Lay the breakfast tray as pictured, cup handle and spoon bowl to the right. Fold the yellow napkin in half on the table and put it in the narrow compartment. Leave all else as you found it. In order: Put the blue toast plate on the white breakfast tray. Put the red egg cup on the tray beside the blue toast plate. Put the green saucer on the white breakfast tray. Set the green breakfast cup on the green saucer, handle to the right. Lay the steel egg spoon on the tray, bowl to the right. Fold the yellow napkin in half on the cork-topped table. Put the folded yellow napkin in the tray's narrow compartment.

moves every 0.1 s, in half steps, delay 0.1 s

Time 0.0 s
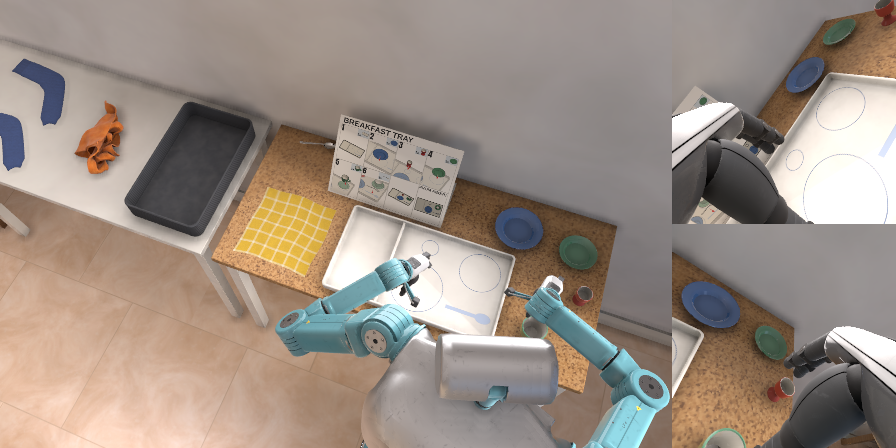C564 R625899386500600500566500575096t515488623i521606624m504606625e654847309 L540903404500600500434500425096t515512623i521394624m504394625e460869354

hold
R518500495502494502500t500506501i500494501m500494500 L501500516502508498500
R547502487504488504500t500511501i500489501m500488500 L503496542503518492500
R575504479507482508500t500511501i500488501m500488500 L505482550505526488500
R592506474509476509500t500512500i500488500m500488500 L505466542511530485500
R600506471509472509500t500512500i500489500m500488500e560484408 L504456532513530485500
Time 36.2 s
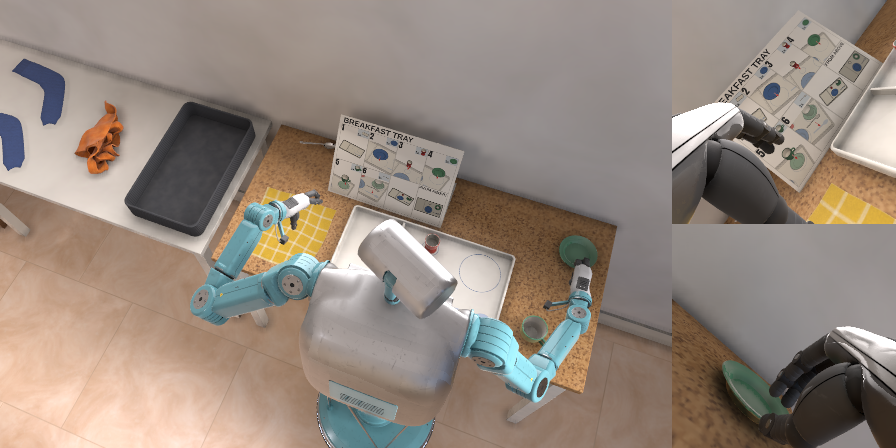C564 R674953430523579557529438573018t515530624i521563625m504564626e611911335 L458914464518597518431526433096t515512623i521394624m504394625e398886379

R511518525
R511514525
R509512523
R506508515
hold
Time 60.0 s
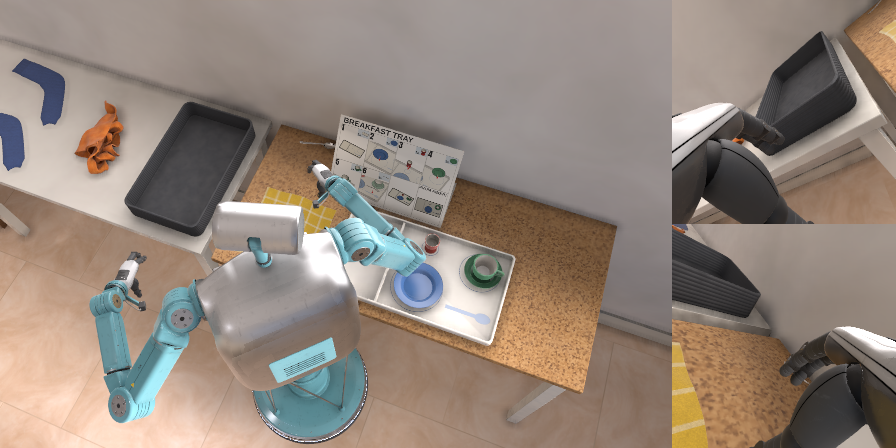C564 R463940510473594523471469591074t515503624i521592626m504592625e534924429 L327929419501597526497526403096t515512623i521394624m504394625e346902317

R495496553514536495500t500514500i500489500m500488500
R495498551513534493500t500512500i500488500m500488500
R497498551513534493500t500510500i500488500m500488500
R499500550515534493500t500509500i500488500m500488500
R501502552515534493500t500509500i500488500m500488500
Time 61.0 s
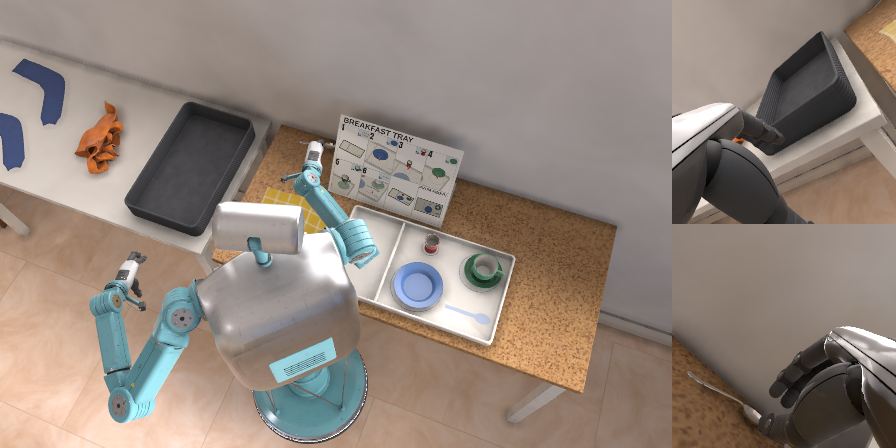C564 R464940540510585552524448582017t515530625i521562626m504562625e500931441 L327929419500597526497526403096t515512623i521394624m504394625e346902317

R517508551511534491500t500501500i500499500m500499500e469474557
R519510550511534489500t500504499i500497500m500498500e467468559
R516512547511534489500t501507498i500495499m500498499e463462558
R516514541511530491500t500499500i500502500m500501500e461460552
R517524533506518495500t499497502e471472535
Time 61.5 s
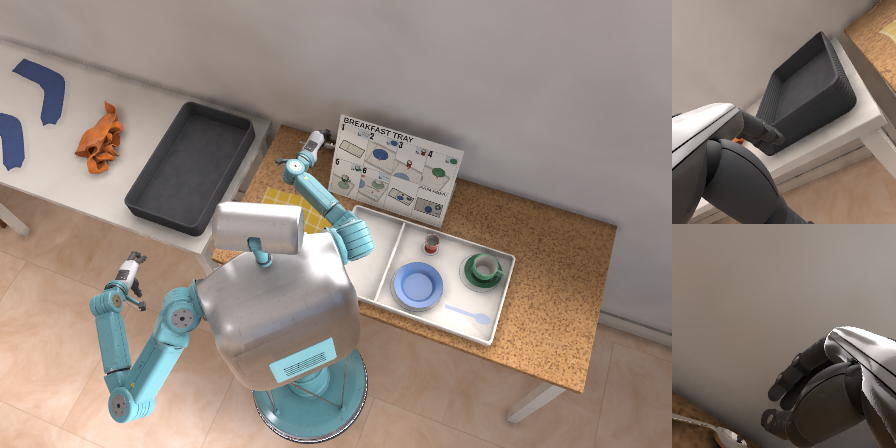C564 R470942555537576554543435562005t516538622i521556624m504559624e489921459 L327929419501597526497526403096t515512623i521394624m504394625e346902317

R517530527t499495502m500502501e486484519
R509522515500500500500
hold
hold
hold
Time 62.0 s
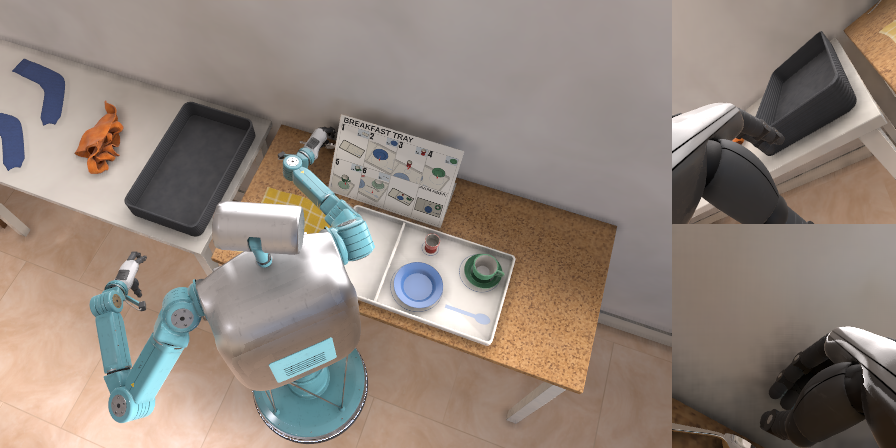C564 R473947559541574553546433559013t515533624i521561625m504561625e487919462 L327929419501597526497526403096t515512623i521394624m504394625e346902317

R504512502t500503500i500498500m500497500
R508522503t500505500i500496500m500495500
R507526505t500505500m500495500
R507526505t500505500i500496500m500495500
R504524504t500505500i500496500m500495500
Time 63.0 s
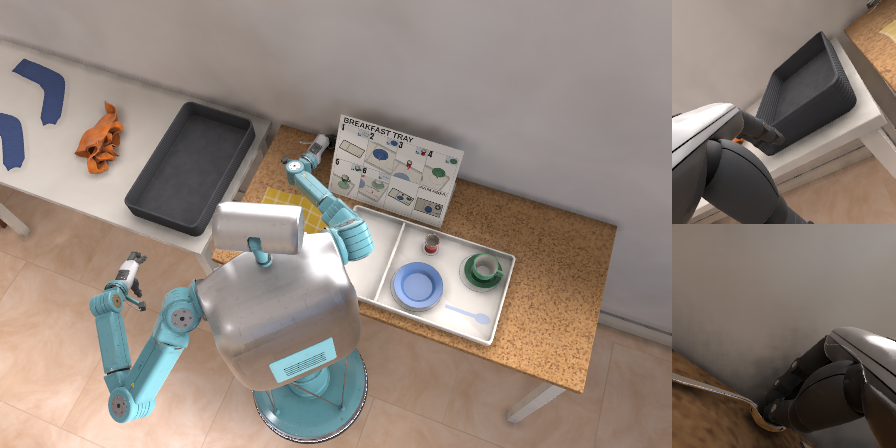C564 R474957560541574553546433559000t515542625i521553626m504551625e484918462 L327929419501597526497526403096t515512623i521394624m504394625e346902317

R468502475t500505498i500498499m500498499
R468500475
R468500475t501505499i499497499
R468500475t501507498i499495498m500498499
R470500475t501508498m500497499
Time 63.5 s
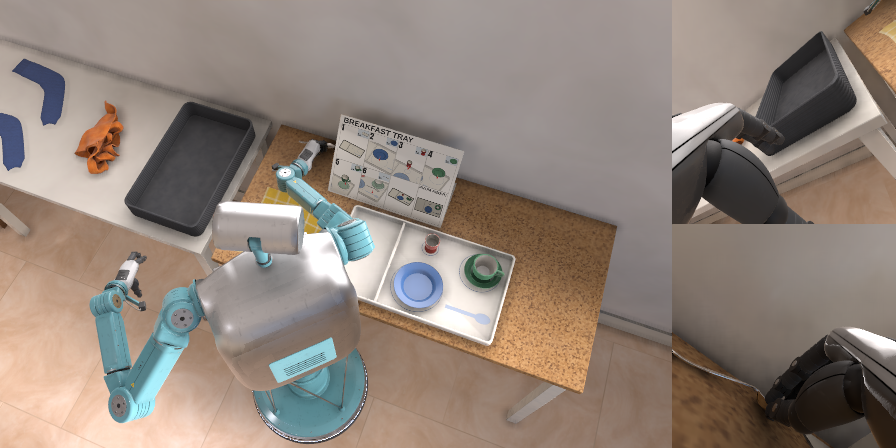C564 R465957553541574553546433559000t515544624i521553625m504551625e480920459 L327929419501597526497526403096t515512623i521394624m504394625e346902317

R472498477t501510497i500494498
R485482487t502511496i500493497m500497498
R498466498t502512495i499492497m501496498
R504460504
R504464504t501508497i499494498m500497499
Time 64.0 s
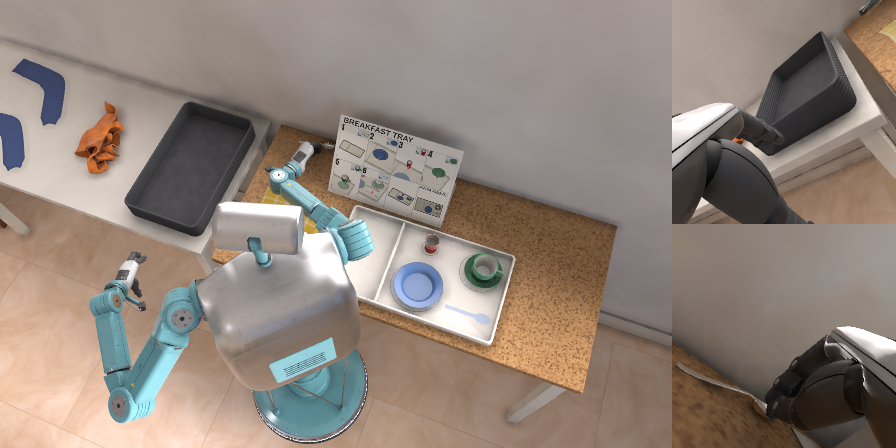C564 R461951550541574553546433559000t515545624i521553625m504550625e481921457 L327929419501597526497526403096t515512623i521394624m504394625e346902317

R502478502t500501499i500498499m500499500
hold
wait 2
Rt500501500i500499500
Rt511502500i501509502m500504502
Rt533519490i504546501m499531508
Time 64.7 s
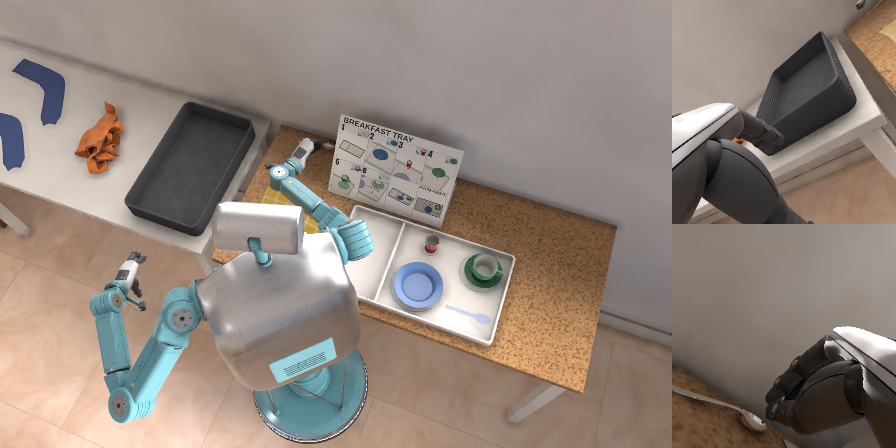C564 R462948550541574553546433559000t515543624i521554625m504550625e481921457 L327929419501597526497526403096t515512623i521394624m504394625e346902317

Rt544533477i505574485m499571500
Rt536543464i504572473m500588481
Rt511545458m501571468
Rt499531470m501532480
Rt497515484i500505495m501509492
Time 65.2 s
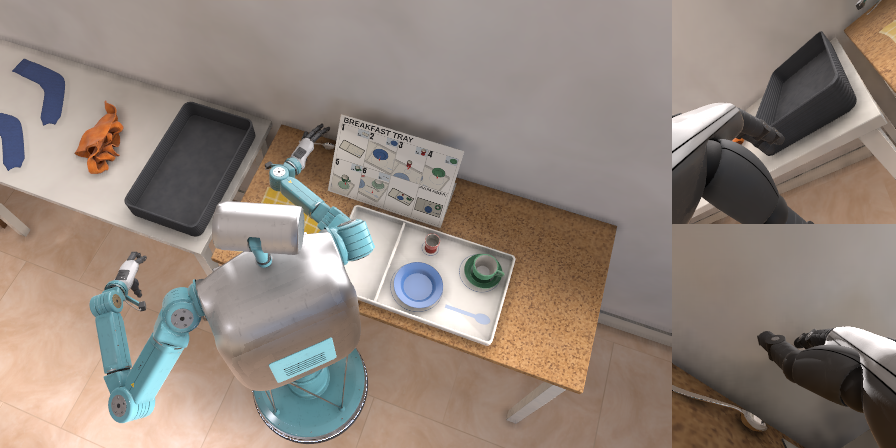C564 R462948550541574553546433559036t566587590i526635606m504640615e481921457 L327929419501597526497526403096t515512623i521394624m504394625e346902317

Rt498500500i496492507m500495504
Rt498485510i491463523m499455519
Rt487472514i491431526m500411502
Rt474461508i496420513m502407465
Rt463457494m503443452
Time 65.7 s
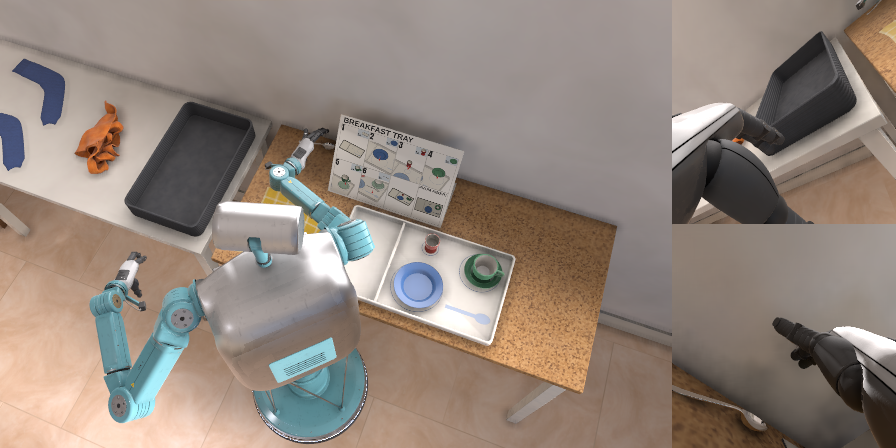C564 R462948550541574553546433559000t556587588i517591628m504580622e481921457 L327929419501597526497526403096t515512623i521394624m504394625e346902317

Rt470459493i500476497m502482465
Rt471458491i499491498
Rt475460491i499494498m500499495
R504500502t475459490i499494498
R521506508494490503500t476459490
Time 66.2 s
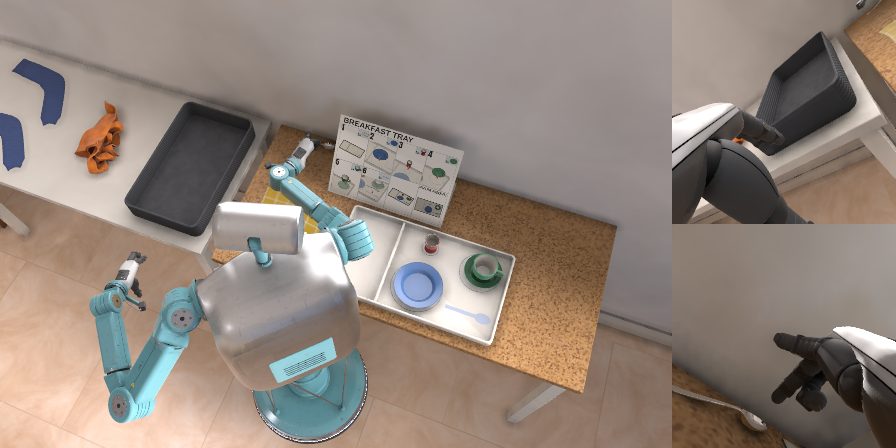C564 R462948550541574553546433559000t551587591i515561628m506544576e481921457 L327929419501597526497526403096t515512623i521394624m504394625e346902317

R538514517490478505500t476459490i498494499
R544518522491476507500t477458490i497494499
R540520520493478507500t477458490e564504498
R526524518496486504500t477456489i497494498e541500504
R513526515t478458490
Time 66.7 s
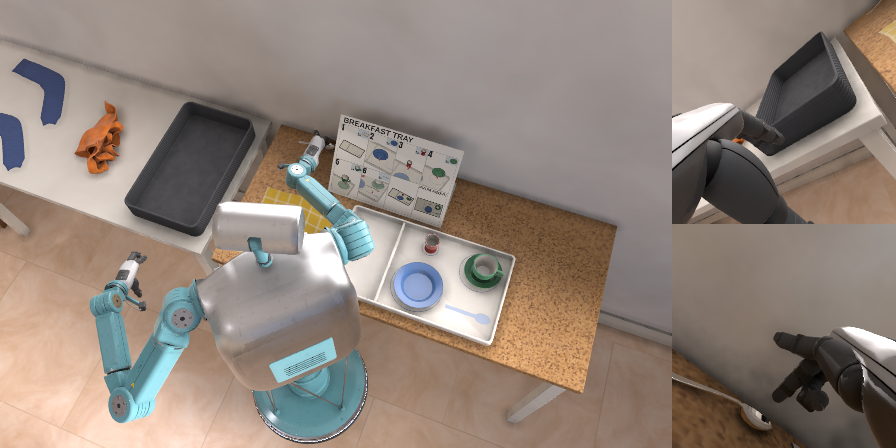C564 R470952554529579553538439570000t551587590i515563628m506544575e495923456 L327929419501597526497526403096t515512623i521394624m504394625e346902317

R505516510t479457489i496494498
Rt478456489
Rt478456488i496494498
Rt478456489
R500502500t480457490
R500510498t480457490
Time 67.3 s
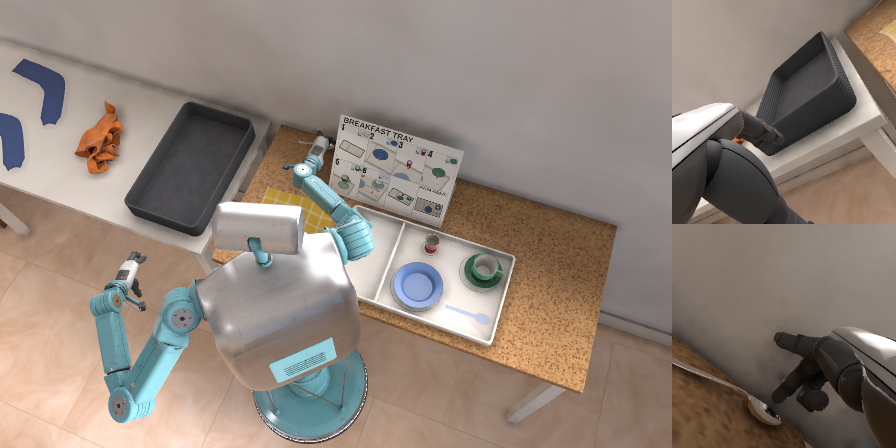C564 R471956557528580554537440571000t551587590i515561627m506544575e496923457 L327929419501597526497526403096t515512623i521394624m504394625e346902317

R500518498t478455488
R500522498t480457490i496494499
R502520498t480457489
Rt480457490
R498504498t478456488i496493498
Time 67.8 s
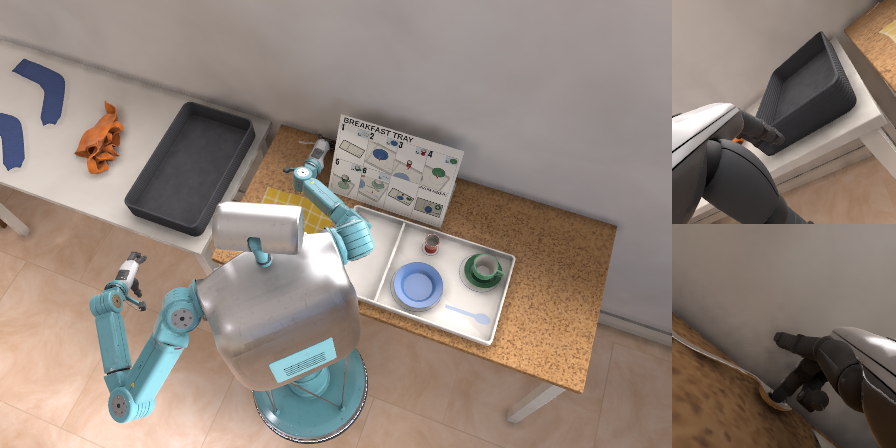C564 R472960556528580554537440571000t551587590i515563628m506544575e495923456 L327929419501597526497526403096t515512623i521394624m504394625e346902317

R489502489t480457489i497491498
R480500478t480457489i497490497
R477500472t478456489i496487497
R477500472t478456488i497491498
R477502472t478456489i496493498
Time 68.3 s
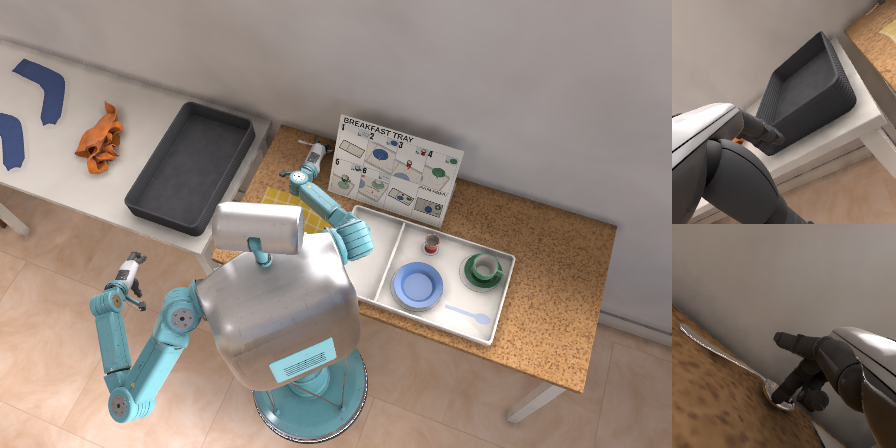C564 R467960551528580554537440571000t551587590i515561628m506544575e494925453 L327929419501597526497526403096t515512623i521394624m504394625e346902317

R475500472t480458490
R475500470t480458490i496494498
R475500472t478456488
R477500474t479457490
R480498476t480457489i496494498
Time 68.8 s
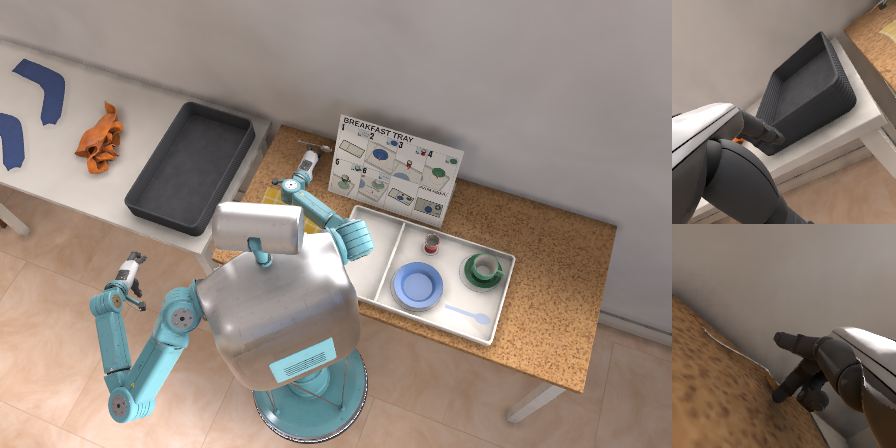C564 R461960544528580554537440571000t551587590i515562628m506544575e492927450 L327929419501597526497526403096t515512623i521394624m504394625e346902317

R489484485t480458490
R497468494t478456488
R502460502t480457489e515492515
R502458502t480457489i496494498e520488524
R500460502t478456489e516490519
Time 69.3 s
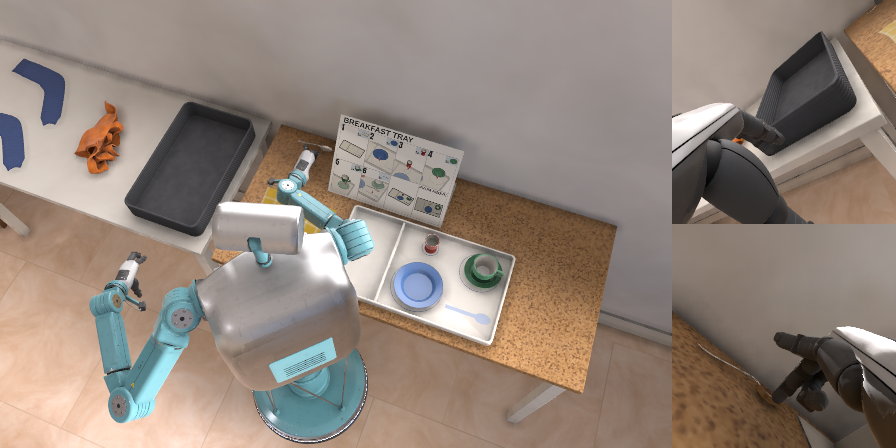C564 R459953541528580554537440570000t551587590i515561627m506544575e492927449 L327929419501597526497526403096t515512623i521394624m504394625e346902317

R500470502t478456488
R500482502t478456489
Rt480457490
Rt480457490
Rt478455488
R502500504t480457490
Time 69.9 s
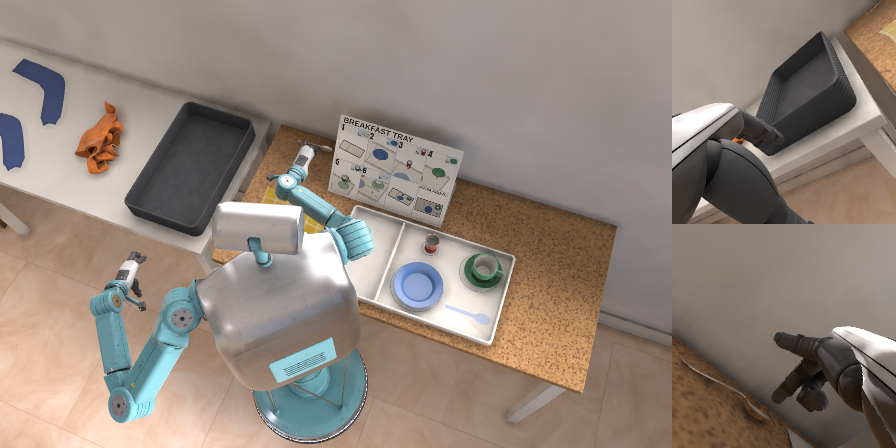C564 R459948541528580554537440571000t551587590i515561627m506544575e495926452 L327929419501597526497526403096t515512623i521394624m504394625e346902317

R514504521502498498500t480457489
R526510538504496498500t480457490
R533512547504496498500t478456488
R533512549504496498500t480457489
R533514549506494497500t480457489
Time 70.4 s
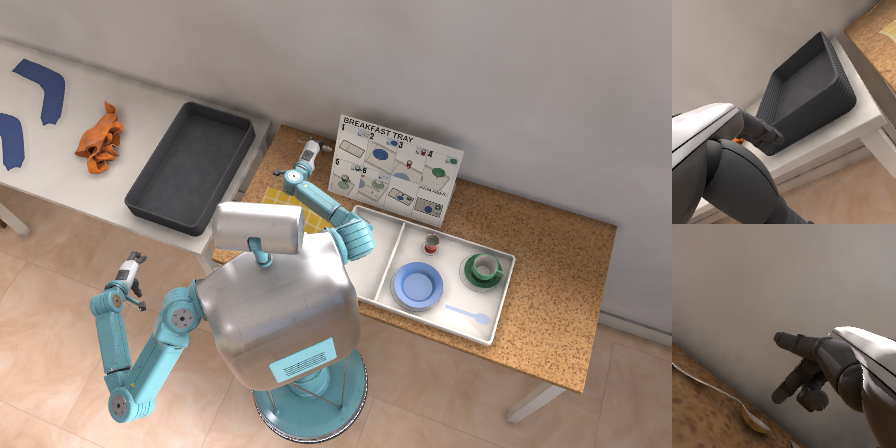C564 R466950551528578556534437570000t551587590i515560627m506544575e497924456 L327929419501597526497526403096t515512623i521394624m504394625e346902317

R531516547506494497500t478456489
R525520536504496500500t478455488
R514524523t478456489
R507530513t480457490
R503530508t480457490
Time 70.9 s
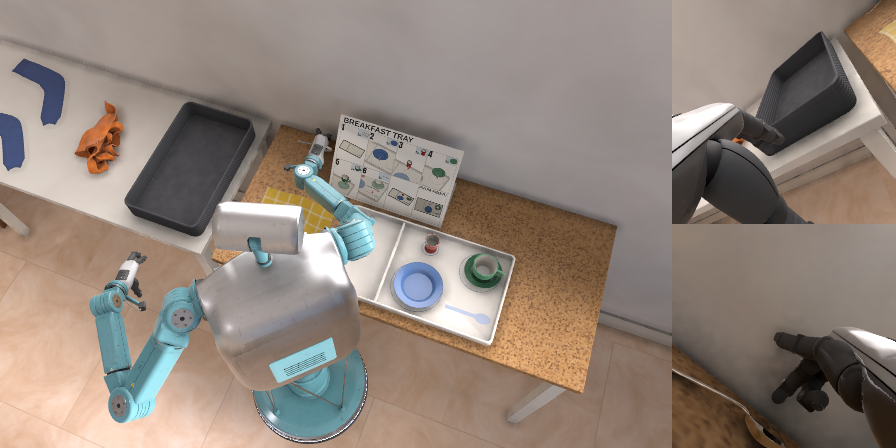C564 R471955559527576559531435569000t551587590i515560627m506544575e498922459 L327929419501597526497526403096t515512623i521394624m504394625e346902317

R500526502t478455488
R500522500t480457490
R500514500t480457489
R498504498t480457490
R493500489t478456488
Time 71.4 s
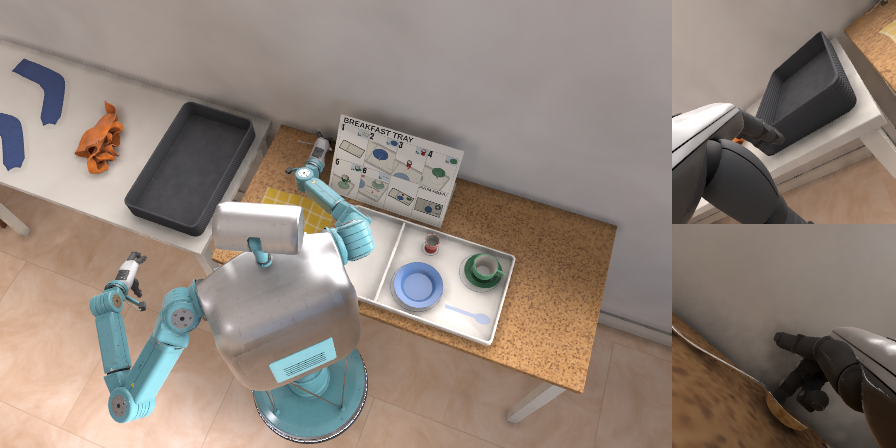C564 R471961560527576560531435569000t551587590i515560627m506544575e495921459 L327929419501597526497526403096t515512623i521394624m504394625e346902317

R490500479t480457489
R487500473t480457489
R485500473t478455489
R485502473t478455488
R486500475t478456489
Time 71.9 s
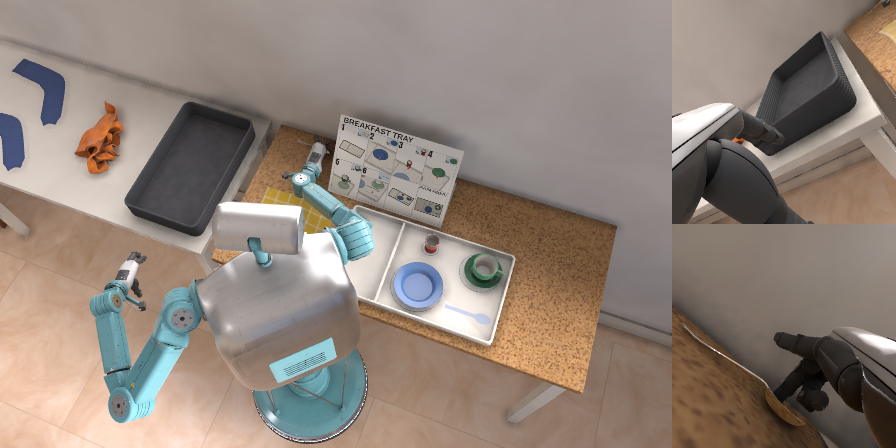C564 R468961554527576560531435569000t551587590i515561627m506544575e496924455 L327929419501597526497526403096t515512623i521394624m504394625e346902317

R485500473t480457490
R487500473t480457490
R488502475t478455488e503506492
R488498477t480457490e503504494
R493484489t480457489
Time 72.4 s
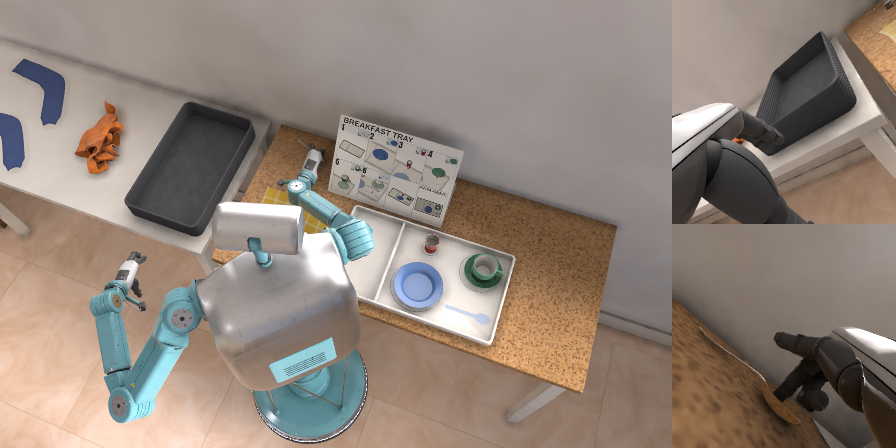C564 R464961547527576560531435569000t551587590i515561627m506544575e497926452 L327929419501597526497526403096t515512623i521394624m504394625e346902317

R500472500t480457490
R502462502t478455488
R498458496t480457489
R495460490t480457489
R497466490t478455489
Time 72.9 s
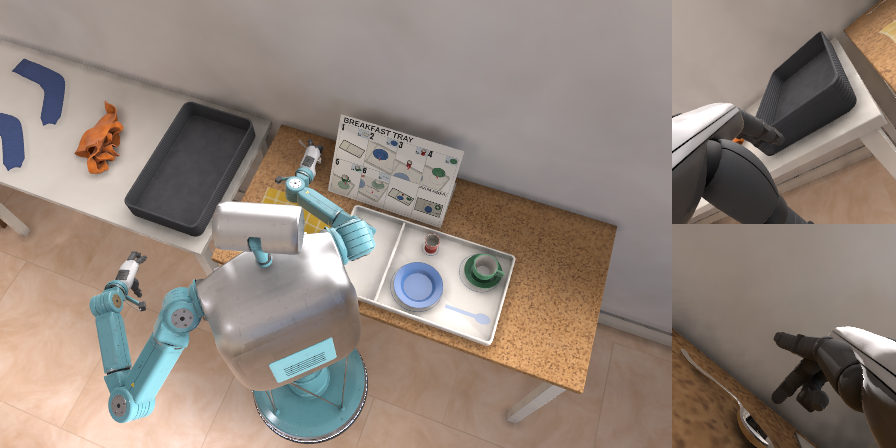C564 R464952546527576559531435569000t551587590i515560627m506544575e499926452 L327929419501597526497526403096t515512623i521394624m504394625e346902317

R499480494t478455488
Rt478456489
Rt480457490
Rt480457490
R500498502500502500500t478455488
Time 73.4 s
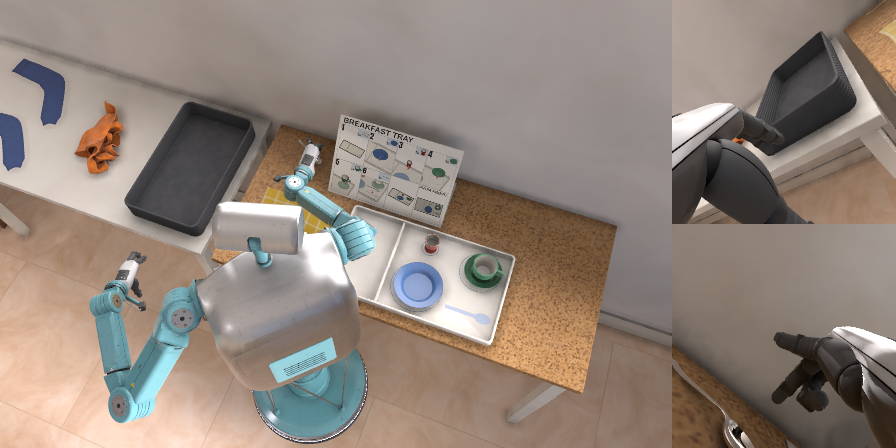C564 R463948545527576559531435569000t551587590i515560627m506544575e499926452 L327929419501597526497526403096t515512623i521394624m504394625e346902317

R500492504492508505500t480457490
R499484506483512512500t480457489
R497482508477514514500t480457490
R501482508475516514500t478455488
R501484508475516514500t480457489e472482527
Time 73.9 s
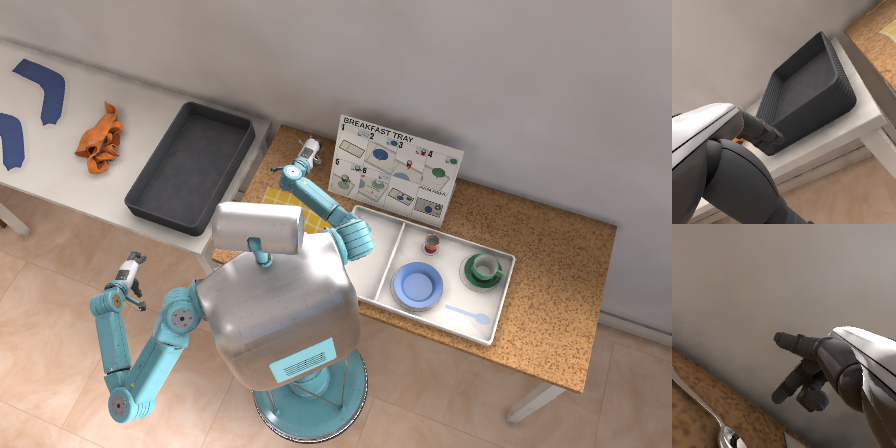C564 R463946546525585547543447573000t551587590i515560627m506544575e495925454 L327929419501597526497526403096t515512623i521394624m504394625e346902317

R501482508477516514500t480457489e479474534
R501482508477516512500t478455489e482470540
R501484506479516512500t478455488e481472534
R500490504487510507500t478455489
Rt480457490
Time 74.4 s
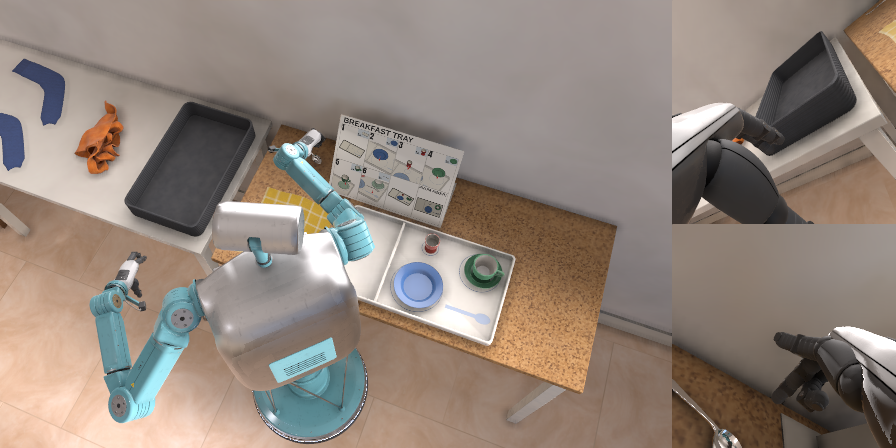C564 R463942547520595525559468574000t551587590i515560627m506544575e489918463 L327929419501597526497526403096t515512623i521394624m504394625e346902317

Rt480457490
R500500500t478455488
Rt480459491i496495499
Rt479457499i496498500m500500503
Rt478449518i495516501m499503520
Rt476434528i496531498m498524542
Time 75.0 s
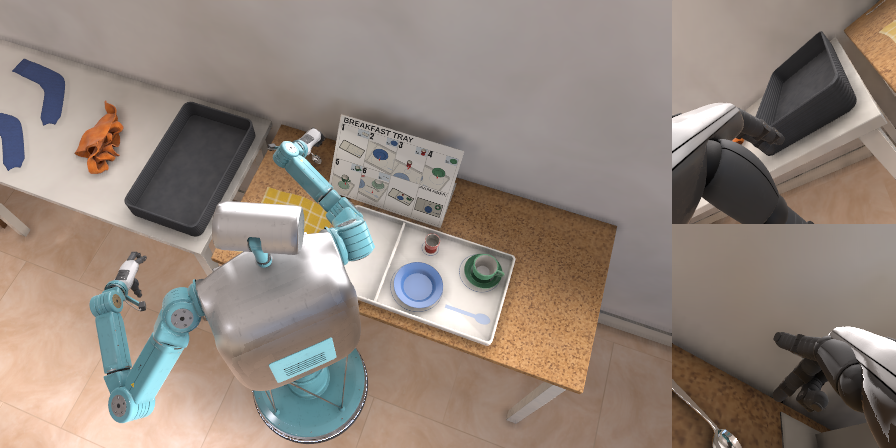C564 R463942547520595524559469574000t551587590i514565628m506544577e488918463 L327929419501597526497526403096t515512623i521394624m504394625e346902317

Rt475417535i500539495m497548545
Rt472399537i499524496m499557529
Rt468394537i500514496
Rt473396537i499506497
Rt469394536m501508499
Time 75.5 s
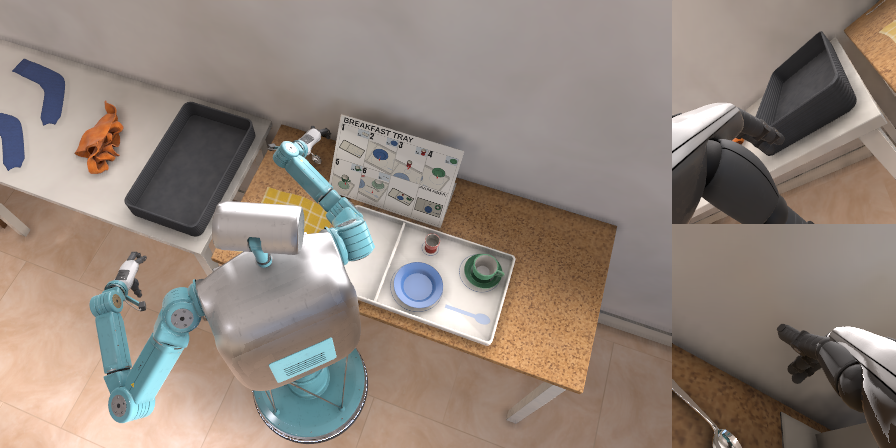C564 R463942547520595524559469574000t554591585i514605623m503602626e488918463 L327929419501597526497526403096t515512623i521394624m504394625e346902317

Rt473396536i499502499
Rt470393535i499499501
Rt474396536i499499501
Rt470392534i499499500
Rt472396536i499501500
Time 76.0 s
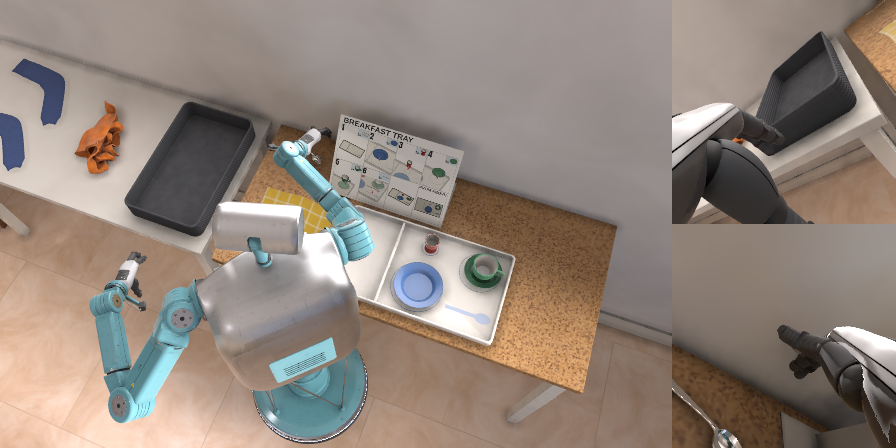C564 R463942547520595524559469574001t553591585i514607623m503606625e488918463 L327929419501597526497526403096t515512623i521394624m504394625e346902317

Rt469392535
Rt471393535
Rt472393535
Rt470393535
Rt471392534
Rt469391534
Rt470391534
Rt469391534i500501500
Rt470391534
Rt468391534
Rt469391534
Rt468391534
Rt469391534
Rt468391533
Rt469391534
Rt468390533i500501500
Rt469390533
Rt468390533
Rt469390533
Rt467390533
Rt468390533
Rt467390533
Rt468390533
Rt467390533i501500500
Rt468390533
Rt467390533
Rt468390533i500499500
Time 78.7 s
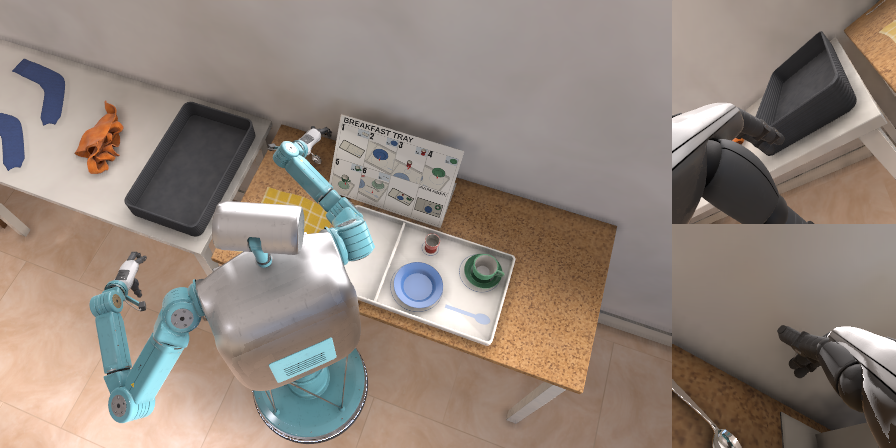C564 R463942547520595524559469574002t553591586i516609622m503607625e488918463 L327929419501597526497526403096t515512623i521394624m504394625e346902317

R500500500498500502500t466413537i502493502m501496500
R500504502496504504500t466429535i502489504m501491500
R500506502495508507500t466429535i501487504m501488500
R500506502493510509500t466430534m500488500
R500506502491510509500t467431532i500496501m500488500
R500506502491508509500t466430533i501498501m500488500
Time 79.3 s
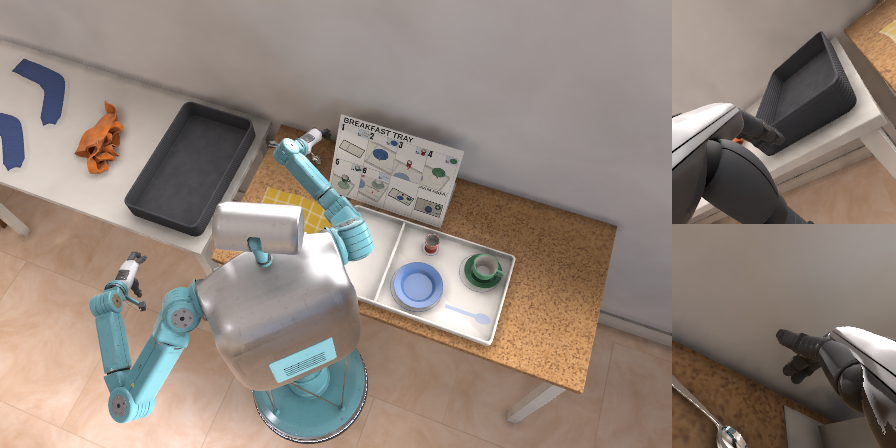C564 R463943547516597519564475573000t552590587i517596626m504595625e486917464 L327929419501597526497526403096t515512623i521394624m504394625e346902317

R502506500491508509500t465429535m500488500
R502506502493510509500t466430534i500499500m500488500
R500506502493510509500t465429536i500501499m500488500
R500506500491508509500t467431534i501511497m500488500
R502506500491508509500t468432532i501509497m500501500
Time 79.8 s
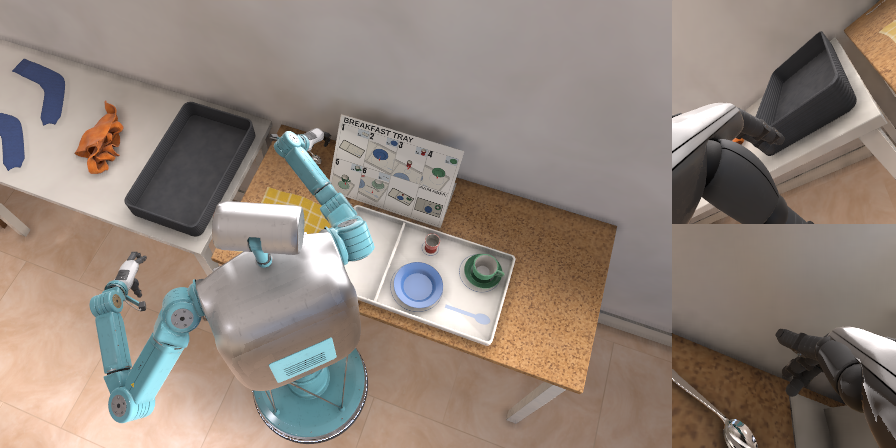C564 R463945547509599511572486568000t551589588i517595627m504576625e483914466 L327929419501597526497526403096t515512623i521394624m504394625e346902317

R502506502493510507500t468431533i499479502m500495500
R500508502493510507500t471432533i498474504
R500508502491510509500t470430534i500479503
R502506502493508509500t468432534i501490500
R502504500496504504500t469431536i501493500
